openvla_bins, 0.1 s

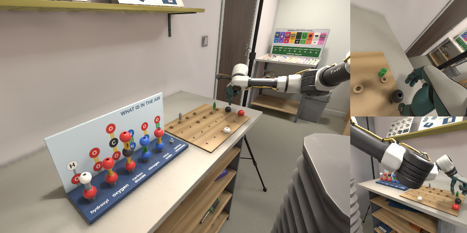R 325 -95 1111, 2 89 46, 11 -46 88, 48, tips 15 15 124, 24 78 126, 7 78 125, -10 40 66, -21 39 60. Base. Camera 520, -2 -89 -46

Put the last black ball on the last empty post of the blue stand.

128 134 131 128 128 128 127 128 128 128 128 128 128 128 128 128 128 128 128 128 128 128 128 128 128
